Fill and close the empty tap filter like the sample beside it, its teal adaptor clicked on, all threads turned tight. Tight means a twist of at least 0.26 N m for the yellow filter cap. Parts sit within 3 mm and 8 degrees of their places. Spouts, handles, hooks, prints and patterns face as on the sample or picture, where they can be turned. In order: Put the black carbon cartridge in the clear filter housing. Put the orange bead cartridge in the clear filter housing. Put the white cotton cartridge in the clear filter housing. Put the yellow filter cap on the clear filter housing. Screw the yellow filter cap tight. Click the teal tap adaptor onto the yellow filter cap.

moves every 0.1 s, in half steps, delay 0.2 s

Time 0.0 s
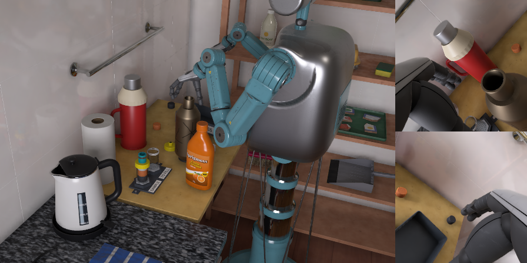C529 R527690743500600500411500546096t515488623i521606624m504606625e610680724 L499686647500600500589500453096t515512623i521394624m504394625e538692592

hold
L491498489500504500500e488500486
L479498471500512500500e468500463
L459498443500520500500e441496425
L440496419500526500500e424488387
L431498399500530500500e442484377
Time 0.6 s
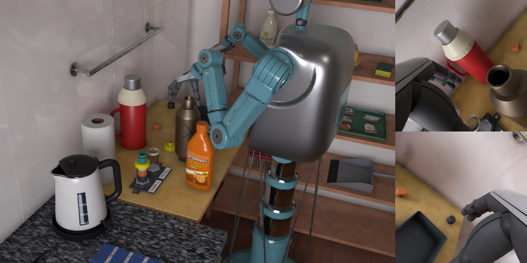C529 R527690743500600500411500546096t515488623i521606624m504606625e610680724 L497686645500600500587500450096t515512623i521394624m504394625e535692588

L430502388502530499500e472488385
L437510384502526499500
L442518381500522500500
L452528378500518500500
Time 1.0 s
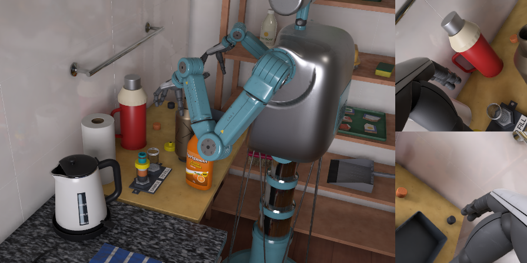C529 R527690743500600500411500546096t515488623i521606624m504606625e610680724 L482686621500600500573500432096t515512623i521394624m504394625e524689564

L463538374500516500500e542492407
L479546374500512500500e558496419
L492554376498510501500e567498428
L505562380498506501500e577498438
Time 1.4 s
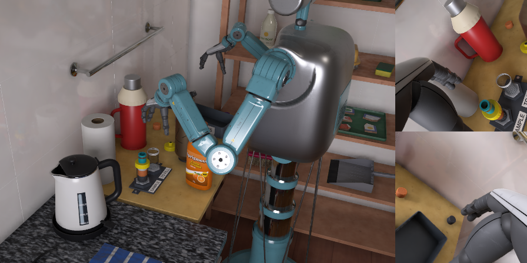C529 R527690743500600500411500546096t515488623i521606624m504606625e610680724 L472692595500600501563501423096t515512623i521394624m504394625e529688543

L517568384497504499500e583498451
L522564398
L523556415
L520542438500500500500
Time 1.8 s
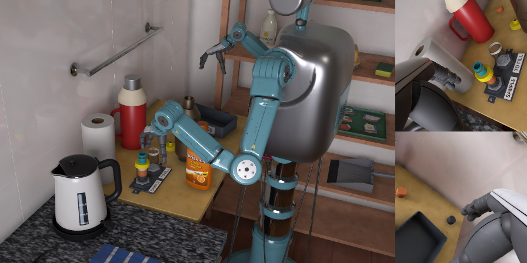C529 R527690743500600500411500546096t515488623i521606624m504606625e610680724 L474705570500600500560500420096t515512623i521394624m504394625e545687529

L516530459
L510518478
hold
hold
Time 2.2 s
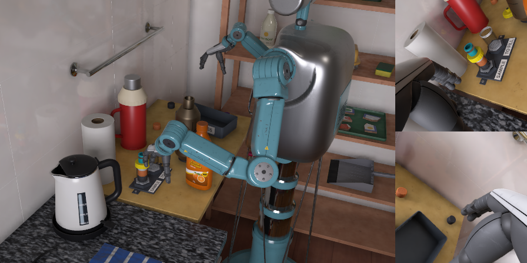C529 R527690743500600500411500546096t515488623i521606624m504606625e610680724 L478713558500600501560501420096t515512623i521394624m504394625e556687525

L500500500
B503500506
B509498520
B517497538
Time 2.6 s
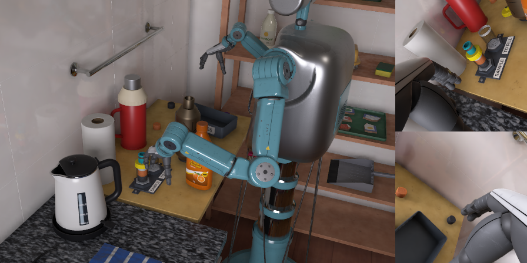C529 R527690743500600500411500546096t515488623i521606624m504606625e610680724 L479714558500600500560500420096t515512623i521394624m504394625e557687525

B524497552
B527496557
B526496554
B520497543
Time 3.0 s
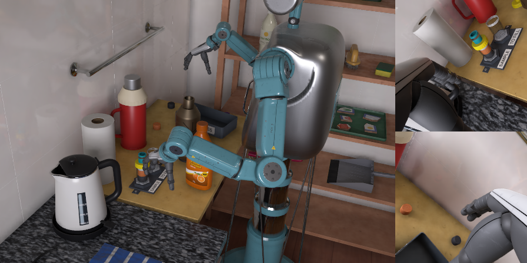C529 R505690738500600500406500535096t515488623i521606624m504606625e593680729 L480714548500600500569500428096t515512623i521394624m504394625e561687525

B512498527
hold
hold
hold
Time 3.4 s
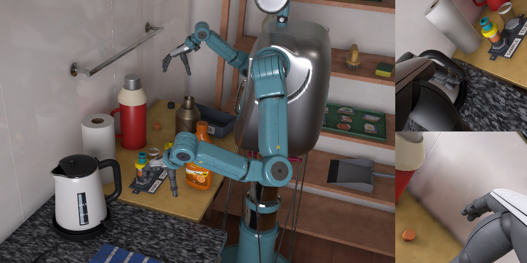C529 R486690731500600500403500524096t515488623i521606624m504606625e570680733 L482714540500600500577500436096t515512623i521394624m504394625e566687527

hold
hold
hold
hold
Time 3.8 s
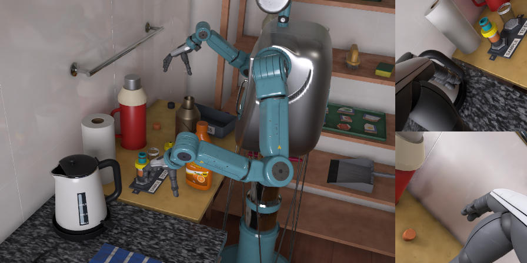C529 R486690731500600500403500524096t515488623i521606624m504606625e571680733 L482714540500600500577500436096t515512623i521394624m504394625e566687527

hold
R498502499500498500500
R490504495500496500500e495494506
R478510488499490498500e489486512
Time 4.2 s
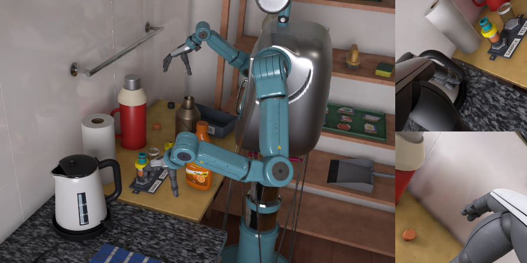C529 R486690731500600500403500524096t515488623i521606624m504606625e571680733 L482714540500600500577500436096t515512623i521394624m504394625e566687527

R468516482497484497500e484478517
R462526482497480497500e481472522
R458534485496480495500e481464526
R459540493495482495500e477458529
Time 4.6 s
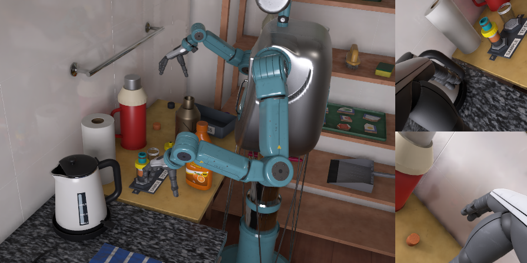C529 R481693728502600499401502516096t515488623i521606624m504606625e568677735 L482714540500600500577500436096t515512623i521394624m504394625e566687527

R463546509494486493500e480452533
R468550528494490493500e483446534
R476550553496498495500e487442535
R483546580497508497500e493442533
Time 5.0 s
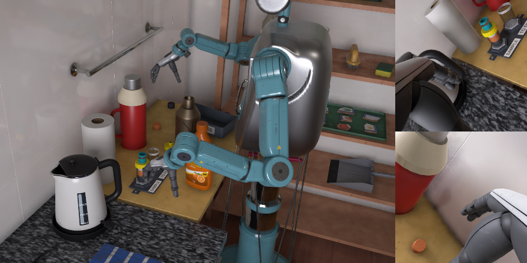C529 R473702728507600496400507504096t515488623i521606624m504606625e564669741 L482714540500600500577500436096t515512623i521394624m504394625e566687527

R492540604498516499500e499442532
R502528624501522502500e503444530
R512516636504526505500e510448528
R519504638506526507500e511454524
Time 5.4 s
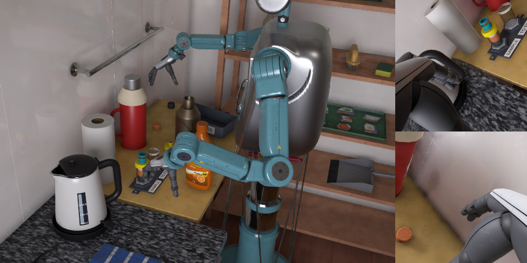C529 R470711746509599494401510510096t515488623i521606624m504606625e561656748 L482714540500600500577500436096t515512623i521394624m504394625e566687527

R523496633509526508500e512460519
R525492616509524508500e513468515
R523488593507520509500e512476511
R517490566506514507500e509482508
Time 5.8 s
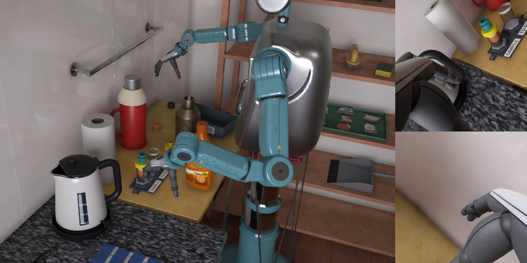C529 R474712775504600497404504529096t515488623i521606624m504606625e563647753 L482714540500600500577500436096t515512623i521394624m504394625e566687527

R510494535e503492503
hold
hold
hold
